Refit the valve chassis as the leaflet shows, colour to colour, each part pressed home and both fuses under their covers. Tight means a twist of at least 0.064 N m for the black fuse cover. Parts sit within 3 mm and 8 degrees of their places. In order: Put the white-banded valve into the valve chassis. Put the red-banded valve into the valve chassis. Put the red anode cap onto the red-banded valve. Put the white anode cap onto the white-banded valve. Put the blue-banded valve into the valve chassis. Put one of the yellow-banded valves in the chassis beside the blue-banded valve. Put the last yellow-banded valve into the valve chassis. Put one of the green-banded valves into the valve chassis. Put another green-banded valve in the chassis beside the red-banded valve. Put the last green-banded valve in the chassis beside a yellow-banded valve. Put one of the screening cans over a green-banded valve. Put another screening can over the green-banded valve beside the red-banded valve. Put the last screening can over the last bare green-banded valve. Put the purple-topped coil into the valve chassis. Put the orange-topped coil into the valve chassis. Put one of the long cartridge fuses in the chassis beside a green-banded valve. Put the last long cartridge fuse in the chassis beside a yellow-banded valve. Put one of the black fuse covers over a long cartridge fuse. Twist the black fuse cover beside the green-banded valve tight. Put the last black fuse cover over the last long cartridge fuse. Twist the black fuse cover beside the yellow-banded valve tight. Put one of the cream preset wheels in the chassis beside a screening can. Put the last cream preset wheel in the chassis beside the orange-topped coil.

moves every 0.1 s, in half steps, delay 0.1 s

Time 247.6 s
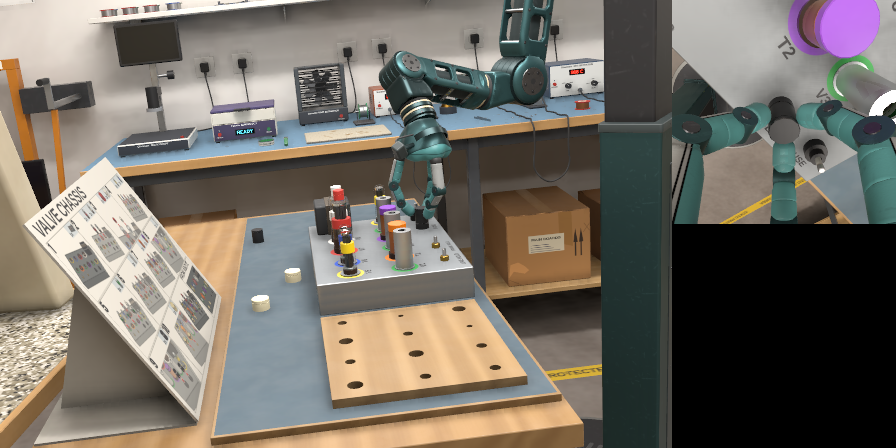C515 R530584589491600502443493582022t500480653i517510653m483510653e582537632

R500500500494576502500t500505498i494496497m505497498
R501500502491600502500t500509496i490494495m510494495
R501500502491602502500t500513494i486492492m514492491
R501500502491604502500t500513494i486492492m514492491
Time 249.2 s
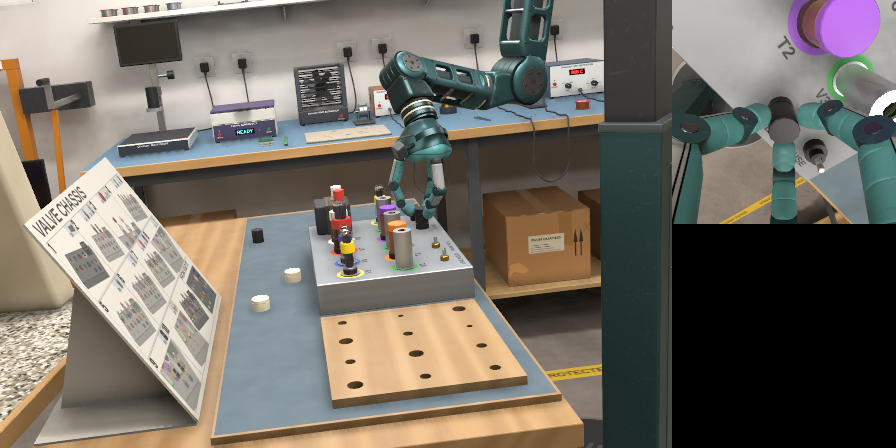C515 R530584589491600502443493582021t500481653i517510653m484509653e583537632

R500500500494576499500t500505497i493496496m507496496
R501500502491600502500t500509496i489493494m512493493
R501498502493604503500t500511494i486492492m516491491
R502498499493604503500t500511495m514492492
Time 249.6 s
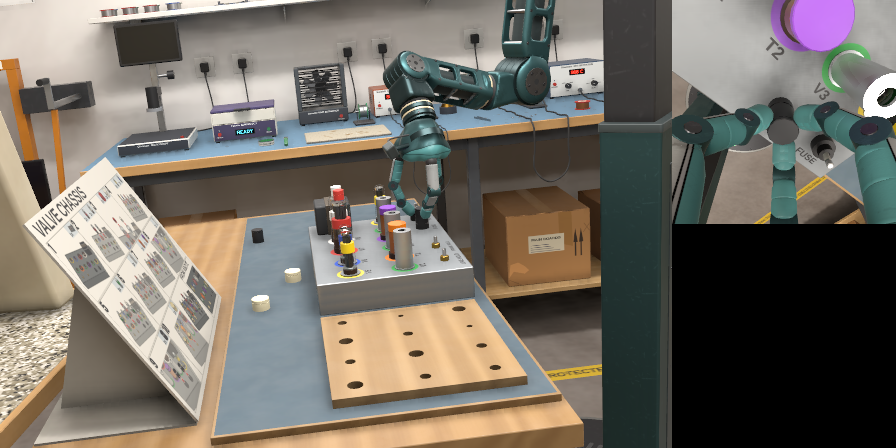C515 R529585589492600502476496597019t500482652i515509652m485509653e587538635

R502498499491604505500t500507497i492496496m508495496
R500498500491604505500t500501500i499499500m501499500
R499496498493570503500t500499500i501501500m499501500
R499498498500492503500t500498500i502501500m498501500
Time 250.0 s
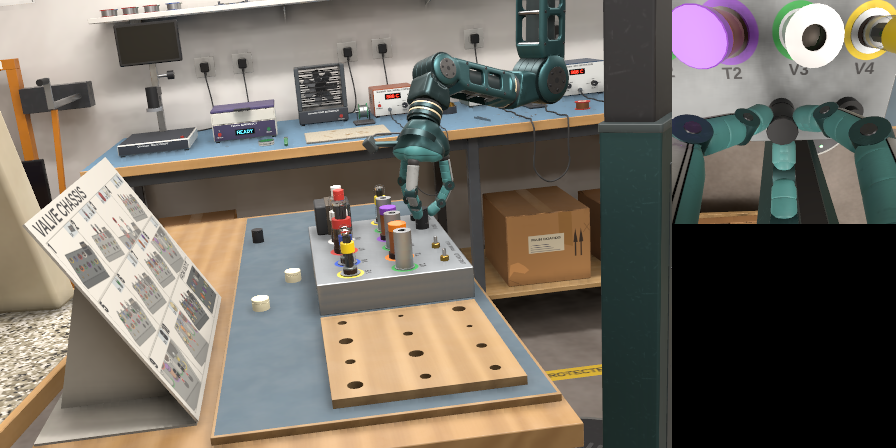C515 R530585589493600503543500590018t500481652i515508652m485508652e597538639

R500500500506426501500i502501500m498501500
R500500500509400498500t500498500i502501500m498501500
R497500500509396498500t500497500i503502500m497502500
R497500500509396498500i502501500
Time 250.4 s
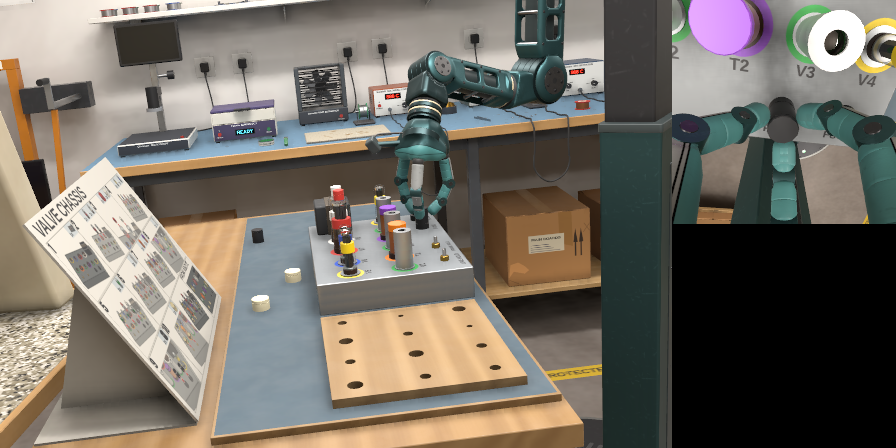C515 R530584589492600503518499598024t500479653i517510653m483510653e594538638

R500498500507396497500t500506500i495497500m505497500
R500498500509396495500t500506500i495497500m504497500
R500500500506430498500t500506500i495497500m505497500
R500500500500510500500t500502499i497499499m502499499
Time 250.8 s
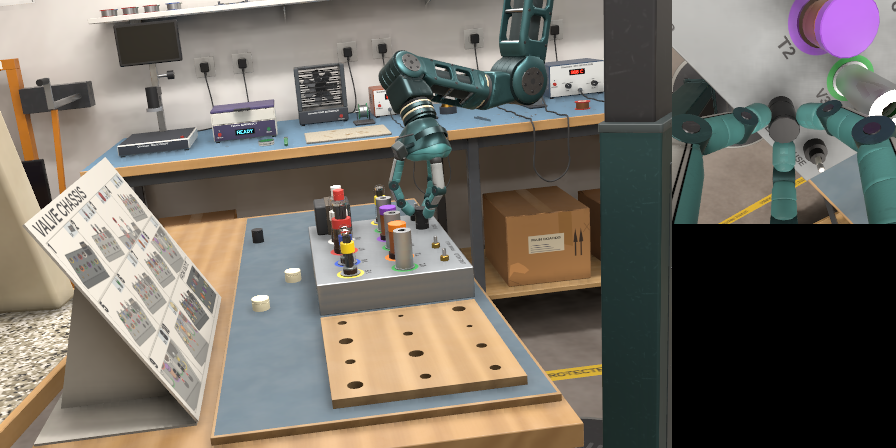C515 R530584589491600502443493582021t500481653i517510653m484509653e582537632

R500500500496576501500t500506497i492496496m508496496
R501500502491600502500t500510495i488493493m513493493
R501500502491602502500t500512495i486492492m515491492
R501500502491604502500t500511495
